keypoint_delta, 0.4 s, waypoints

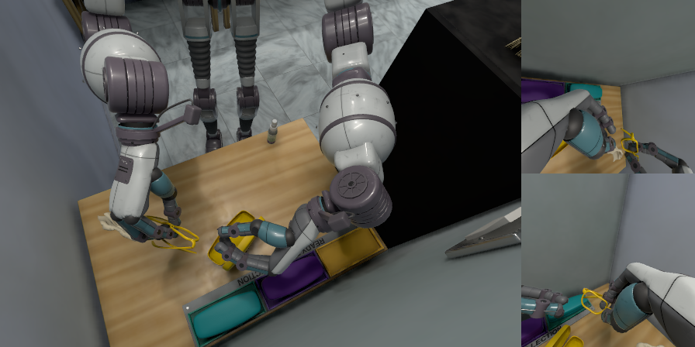R -139 525 137, 31 91 -26, -48 -8 -87, 0, tips 22 48 152, 34 65 154, 9 66 153. L -30 527 113, -96 17 21, 3 -71 70, 5, tips 22 -45 153, 34 -70 154, 9 -70 154. Base. Camera 743, 6 90 43, 100 -6 0

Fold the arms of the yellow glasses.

R488521494548476505539489513t503518493i497486494m499495498 L500500500501497503500503497t500501500m500501500 B500500500
